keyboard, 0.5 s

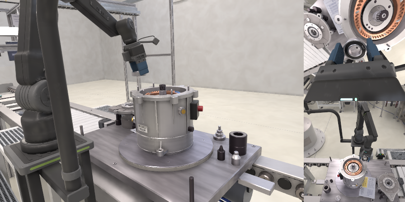R -52 71 879, 23 97 12, 44 0 -90, 61. Camera 376, -1 23 97, 100 6 0

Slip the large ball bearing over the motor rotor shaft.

> d81 f13 s41 q2 x10
